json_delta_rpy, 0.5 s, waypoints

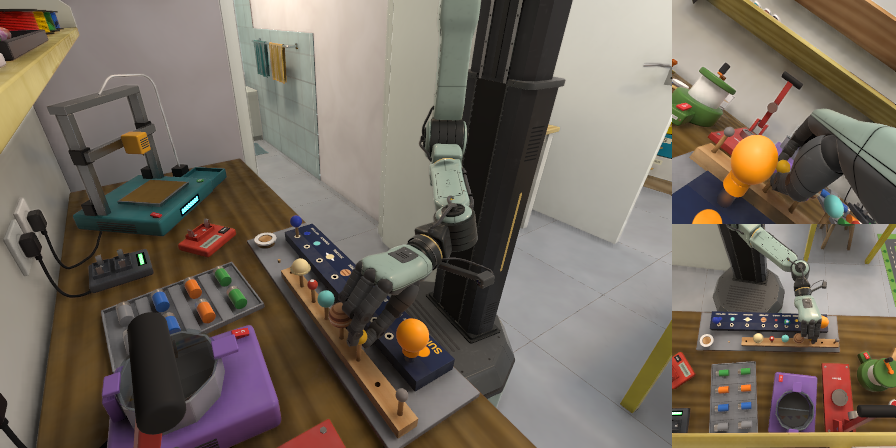R 534 440 82, 63 18 -75, 73 20 66, 8, tips 20 36 149, 21 72 150, 8 53 87, -14 49 78. Camera 711 796 520, -32 -80 -51, -92 38 -2

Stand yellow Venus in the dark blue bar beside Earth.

{"arm": {"position": {"x": -31.1, "y": -30.9, "z": 37.2}, "grip": 0.01, "thumb": {"thumb_x": 0.6, "thumb_y": 4.8, "thumb_z": -0.7}, "index": {"index_x": 0.4, "index_y": -4.3, "index_z": -0.6}, "middle": {"middle_x": 0.0, "middle_y": 0.0, "middle_z": -5.4}, "ring": {"ring_x": 0.0, "ring_y": 0.7, "ring_z": -5.6}}}
